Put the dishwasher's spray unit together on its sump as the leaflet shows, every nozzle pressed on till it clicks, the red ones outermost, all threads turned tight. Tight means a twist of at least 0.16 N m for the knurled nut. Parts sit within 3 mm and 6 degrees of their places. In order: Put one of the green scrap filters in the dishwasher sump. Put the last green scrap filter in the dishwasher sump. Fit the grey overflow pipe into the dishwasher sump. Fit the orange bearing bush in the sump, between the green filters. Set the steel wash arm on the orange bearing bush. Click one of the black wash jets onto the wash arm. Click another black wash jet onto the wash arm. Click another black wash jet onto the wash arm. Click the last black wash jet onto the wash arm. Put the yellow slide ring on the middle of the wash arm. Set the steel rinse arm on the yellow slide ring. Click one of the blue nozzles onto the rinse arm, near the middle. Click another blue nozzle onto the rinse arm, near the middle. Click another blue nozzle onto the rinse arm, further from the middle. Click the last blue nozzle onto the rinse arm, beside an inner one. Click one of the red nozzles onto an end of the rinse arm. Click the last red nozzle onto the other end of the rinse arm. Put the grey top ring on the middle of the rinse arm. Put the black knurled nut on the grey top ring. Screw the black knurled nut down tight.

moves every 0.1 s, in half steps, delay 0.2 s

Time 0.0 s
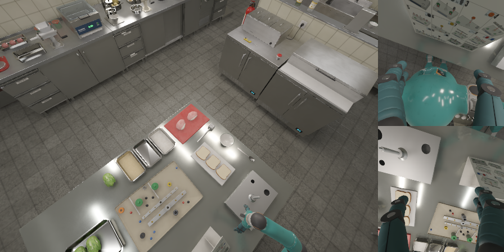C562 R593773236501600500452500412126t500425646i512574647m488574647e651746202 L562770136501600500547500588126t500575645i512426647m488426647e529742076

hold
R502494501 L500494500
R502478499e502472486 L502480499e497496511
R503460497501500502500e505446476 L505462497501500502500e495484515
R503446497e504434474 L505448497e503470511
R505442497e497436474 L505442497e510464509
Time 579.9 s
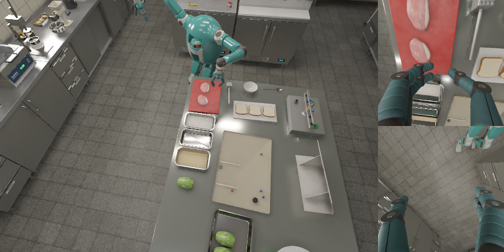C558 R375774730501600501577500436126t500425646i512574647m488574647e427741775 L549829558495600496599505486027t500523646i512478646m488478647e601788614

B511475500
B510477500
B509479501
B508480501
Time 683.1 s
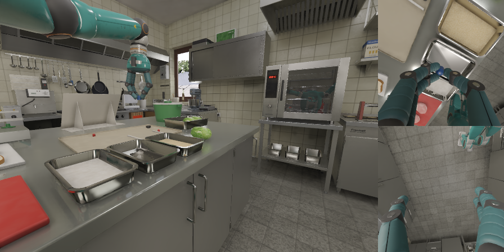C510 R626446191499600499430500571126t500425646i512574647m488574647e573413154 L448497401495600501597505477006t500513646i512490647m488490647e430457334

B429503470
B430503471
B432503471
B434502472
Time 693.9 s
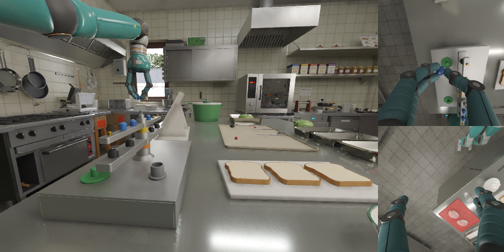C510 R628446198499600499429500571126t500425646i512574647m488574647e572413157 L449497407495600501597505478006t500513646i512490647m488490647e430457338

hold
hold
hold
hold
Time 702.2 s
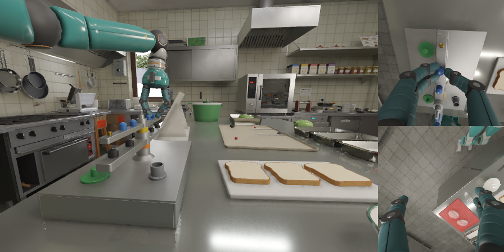C510 R628446198499600499429500571126t500425646i512574647m488574647e571413157 L467513389492600498599508490008t500514646i512488647m488490647e421463337

Lt500505500i500492500m500491500
Li500496500m500496500
hold
hold
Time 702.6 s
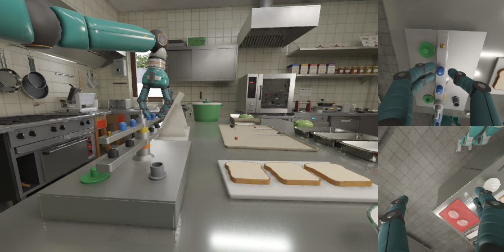C510 R628446198499600499429500571126t500425646i512574647m488574647e571413157 L467513389492600498599508490026t500523646i512479647m488479647e420463336

hold
L500492500
L500480500
L500462500
L500450500
L500452500
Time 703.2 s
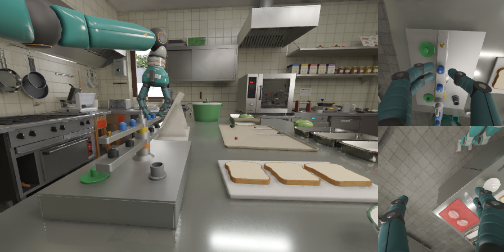C510 R628446198499600499429500571126t500425646i512574647m488574647e571413157 L467511389491600498599508490027t500523645i512478647m488478647e421462336

L500464500
L500480500
hold
hold
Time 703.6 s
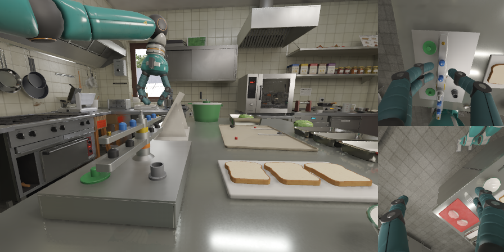C510 R628446198499600499429500571126t500425646i512574647m488574647e571413157 L467502389492600498599508490027t500523645i512478647m488478647e422459337

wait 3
B500499500
B501498500
B502497501
B503495501
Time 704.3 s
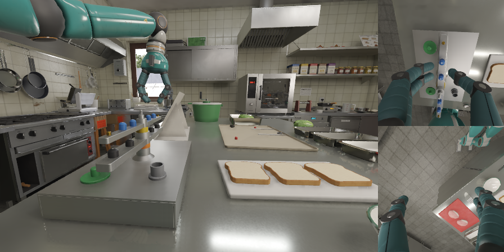C510 R628446198499600499429500571126t500425646i512574647m488574647e571413157 L467501389491600498599508490027t500523645i512478647m488478647e423459336

B504493501
B505492501
B505491501
B506489502
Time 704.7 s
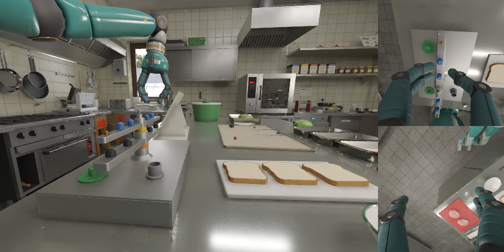C510 R629446193499600499430500571126t500425646i512574647m488574647e573413152 L470501385492600498599508489027t500523645i512478647m488478647e426459333

B507487502
B508486502
B508485502
B509484503
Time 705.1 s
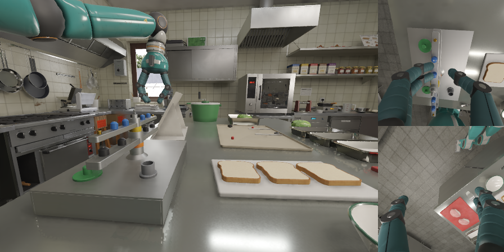C510 R631450196499600499430500571126t500425646i512574647m488574647e575417156 L472505388492600498599508489027t500523645i512478647m488478647e428463336

B510483503
B511481503
B511480503
B512478503
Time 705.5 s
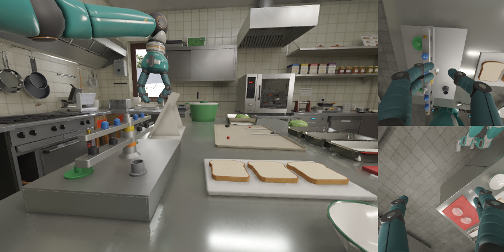C510 R630447192499600499430500571126t500425646i512574647m488574647e574414151 L470502383492600498599508490027t500523645i512478647m488478647e426460331

B513477503
B513476504
B514475504
B515474504
